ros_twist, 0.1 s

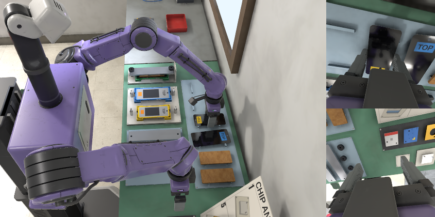R 404 -215 1002, 0 1 -100, -2 -100 -1, 94. L 597 187 844, 0 0 -100, -3 -100 0, 63. Base. Camera 325 -635 1879, 6 65 -76, 100 -9 0

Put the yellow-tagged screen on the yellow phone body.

right_twist: {linear: {x: 0.000, y: 0.000, z: 0.000}, angular: {x: 0.00, y: 0.00, z: 0.00}}
right_gripper: {position: 0.094}
left_twist: {linear: {x: 0.003, y: 0.001, z: 0.079}, angular: {x: 0.00, y: 0.00, z: 0.00}}
left_gripper: {position: 0.058}
cmd_vel: {linear: {x: 0.000, y: 0.000}, angular: {z: 0.00}}
